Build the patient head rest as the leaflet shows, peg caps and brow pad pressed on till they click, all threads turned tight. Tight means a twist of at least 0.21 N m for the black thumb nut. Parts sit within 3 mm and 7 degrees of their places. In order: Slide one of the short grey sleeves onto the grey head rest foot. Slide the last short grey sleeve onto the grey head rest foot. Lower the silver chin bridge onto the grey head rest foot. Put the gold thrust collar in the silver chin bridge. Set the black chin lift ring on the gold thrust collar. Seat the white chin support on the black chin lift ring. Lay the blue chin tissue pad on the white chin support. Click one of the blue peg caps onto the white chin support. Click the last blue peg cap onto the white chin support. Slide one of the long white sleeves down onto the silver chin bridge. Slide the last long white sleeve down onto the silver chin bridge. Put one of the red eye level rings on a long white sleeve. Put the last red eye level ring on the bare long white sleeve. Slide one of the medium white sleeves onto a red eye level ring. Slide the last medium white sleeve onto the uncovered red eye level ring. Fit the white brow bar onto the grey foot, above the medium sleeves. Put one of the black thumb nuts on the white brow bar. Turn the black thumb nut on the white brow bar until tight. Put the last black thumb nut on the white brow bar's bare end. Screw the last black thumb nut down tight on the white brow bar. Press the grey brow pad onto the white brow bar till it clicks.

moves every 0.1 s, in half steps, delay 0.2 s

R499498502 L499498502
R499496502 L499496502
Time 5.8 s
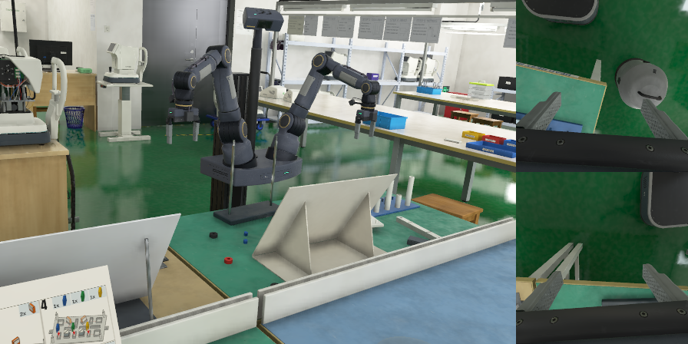C515 R433597718500600500572500569110e458517789 L632599822500600500572500569110e582520879

R499486502e500486500 L499486502e500486500
R500472503e500472500 L499472502e500472500
R499462502e500462500 L500462503e500462500
R499454502e500460503 L500454503e499460502
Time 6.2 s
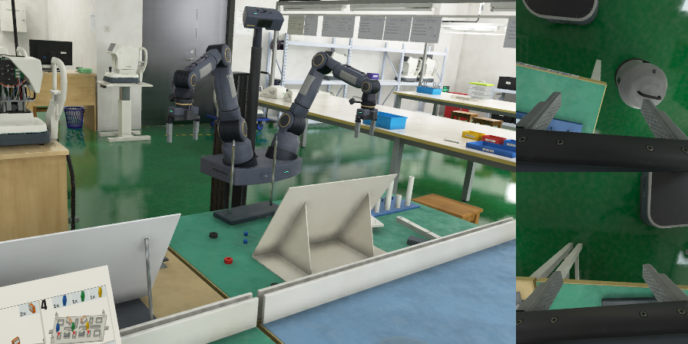C515 R433595718500600500572500569110e458516789 L632596822500600500572500569110e582518879

R499448502e500458503 L499450502e499458502
R500452503e500458503 L499452502e499458502
R500456503e500458500 L499456502e500458500
R499458502e500458500 L499458502e500458500
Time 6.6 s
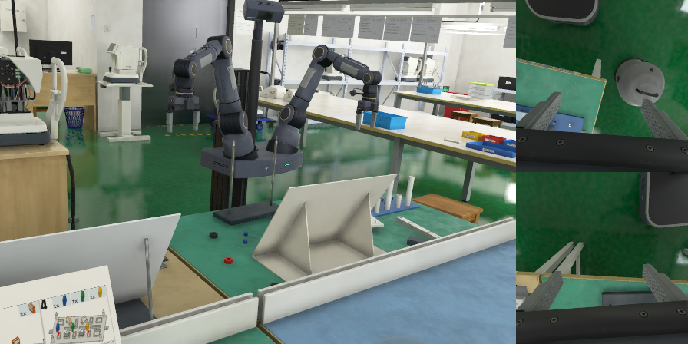C515 R433584718500600500572500569110e458507789 L632586822500600500572500569110e582510879

R499458502e500458500 L499458502e500458500
R499458502e500458500 L500458503e500458500
R500458503e500458500 L500458503e500458500
R500456503e500460500 L499458502e500460500
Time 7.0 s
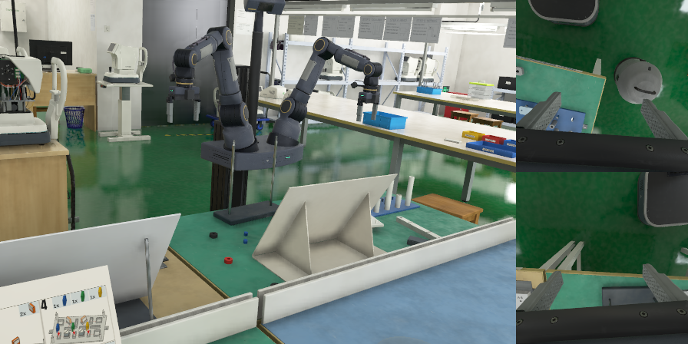C515 R433575718500600500572500569110e458498789 L632577822500600500572500569110e582501879

R499458502e500460500 L499458502e500460500
R499460502e500460500 L500460503e500460500
R499460502e500458500 L500460503e500458500
R500460503e500458500 L499460502e500458500
